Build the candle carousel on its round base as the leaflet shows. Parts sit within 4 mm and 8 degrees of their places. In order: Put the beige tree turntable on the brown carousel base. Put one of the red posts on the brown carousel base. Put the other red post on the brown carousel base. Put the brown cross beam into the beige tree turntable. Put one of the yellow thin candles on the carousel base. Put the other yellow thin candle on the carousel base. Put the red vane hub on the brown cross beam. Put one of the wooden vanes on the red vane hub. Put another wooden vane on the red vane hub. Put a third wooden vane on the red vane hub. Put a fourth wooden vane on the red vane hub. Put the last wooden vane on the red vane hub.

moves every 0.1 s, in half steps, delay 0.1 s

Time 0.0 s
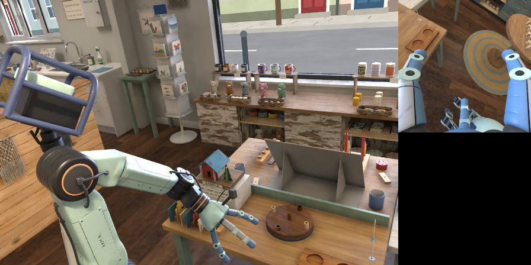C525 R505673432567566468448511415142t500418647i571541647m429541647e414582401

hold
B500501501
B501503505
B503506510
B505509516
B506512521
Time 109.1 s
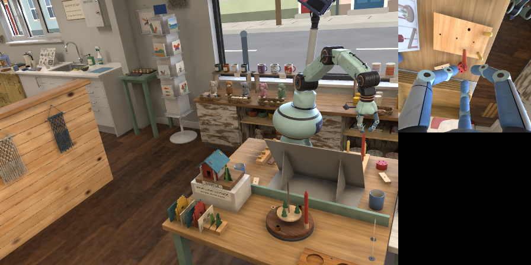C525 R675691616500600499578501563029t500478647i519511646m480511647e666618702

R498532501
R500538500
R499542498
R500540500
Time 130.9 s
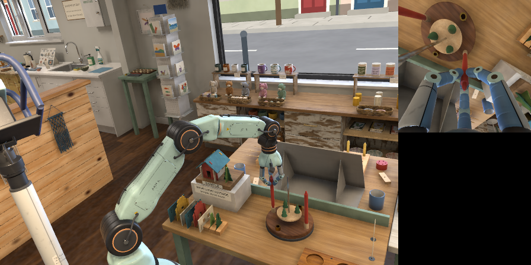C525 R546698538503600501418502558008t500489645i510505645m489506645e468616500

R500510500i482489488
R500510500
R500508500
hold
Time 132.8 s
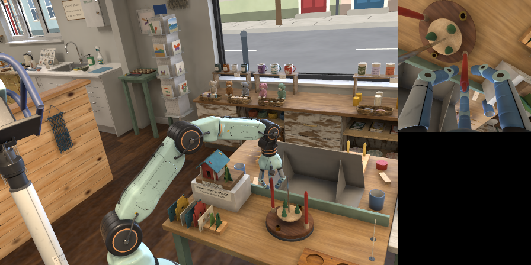C525 R546700538503600501418502558028t500479647i519511646m481511647e468617500

R500468500
R500454500
R499442503t500494500i505503500m496503500
R494438507503494497500t500492500i506504500m494503500
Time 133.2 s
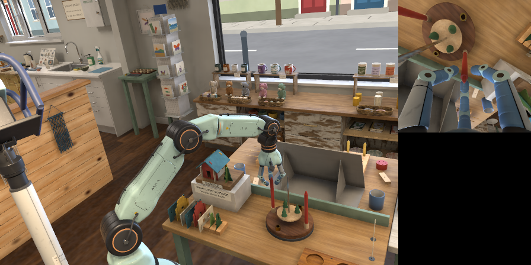C525 R546694538503600501418502558028t500479647i519511646m481511647e467616500

R487440515507486490500m495503500
R468442536514472483500
R452444559521458473500
R438448573524448461500
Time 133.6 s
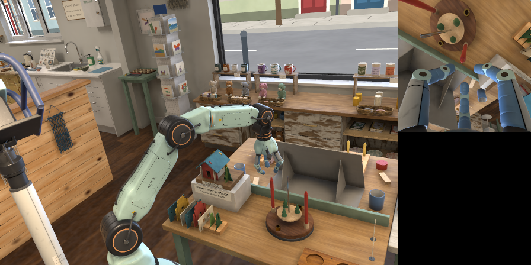C525 R542681542510599507413505548041t500471647i524515646m475514647e460608498

R432456578525444454500
R431462581522446451500
R437468576516452451500
R447476567511462460500
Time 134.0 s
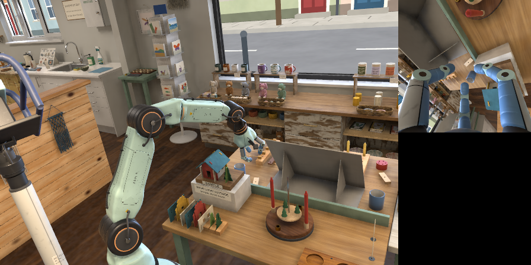C525 R529671559533589532406530514042t500471647i525515646m475514647e438594494

R454480555507474471500
R468486541504484481500
R479490527504492489500
R490496513503496497500
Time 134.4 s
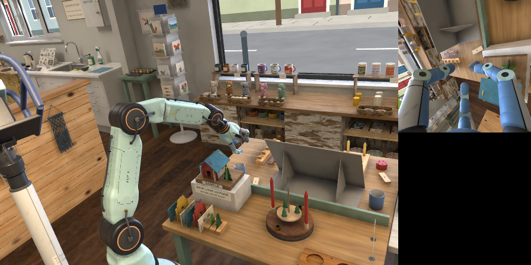C525 R519666572545577545415552496042t500471647i525515646m475514647e427590492

hold
R500500500500500500500
hold
hold
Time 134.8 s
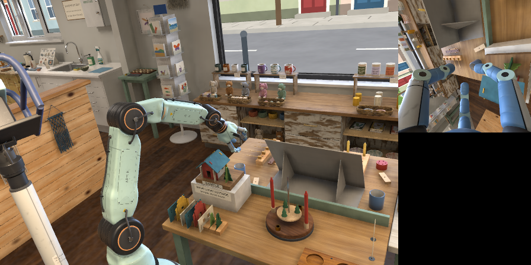C525 R518665574545576547416553495042t500471647i525515646m475514647e426590492

B501500500
B505502496
R500502500 B513506490
B522509483
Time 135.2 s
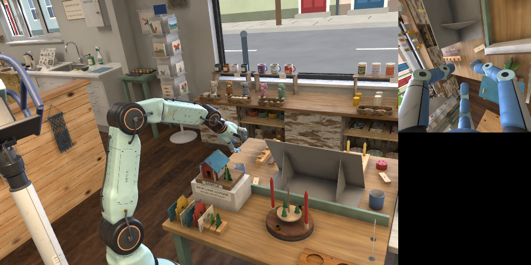C525 R518665573546576546415553496042t500471647i525515646m475514647e426590492

B531512476
B539515469
B547518464
B553520460
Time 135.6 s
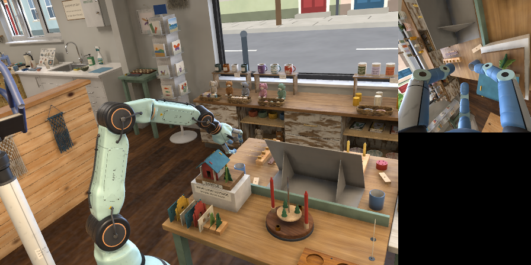C525 R512665571549576543415553503042t500471647i525515646m475514647e416590497

B557522456
B560523453
B562523452
B563523451
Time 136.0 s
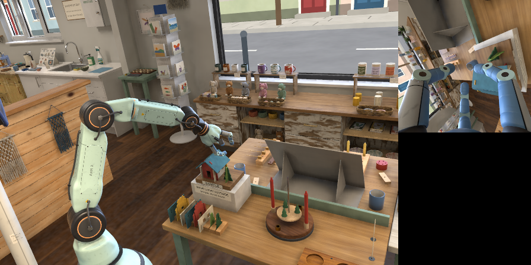C525 R502665569555576535417553514042t500471647i525515646m475514647e397590508

R501500502 B562523451
B560522453
B558521456
B553520459
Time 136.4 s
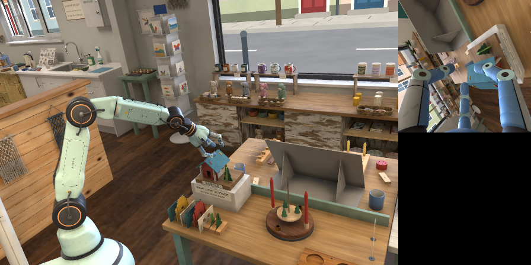C525 R491665568559576527420553526042t500471647i525515646m475514647e378590523

B546518464
B539515469
B531512476
B523509482
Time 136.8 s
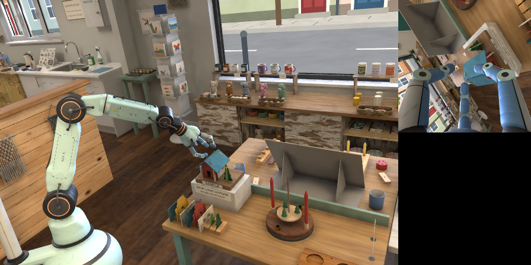C525 R483665568562576521423553535042t500471647i525515646m475514647e366590537

B514506489
hold
B504499497
B509495495
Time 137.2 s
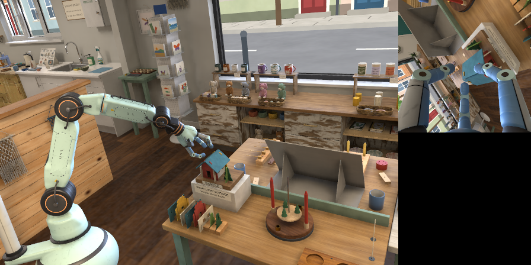C525 R481665569562576519424553537042t500471647i525515646m475514647e362590542

B516492491
B523489488
B530486485
B535483482
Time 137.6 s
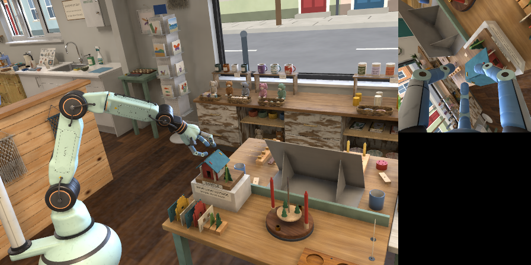C525 R484665571563576517425553539042t500471647i525515646m475514647e364590547

B540480479
B544478477
B549476474
B553473471
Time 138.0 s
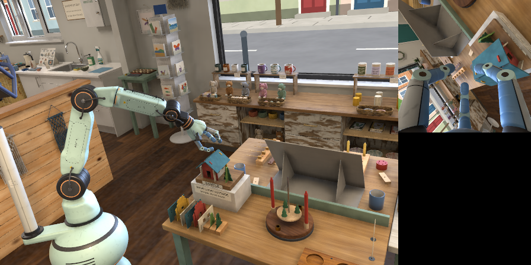C525 R492665581564576513428553544042t500471647i525515646m475514647e370590563

B556471470
B559470469
B561469467
B562468466
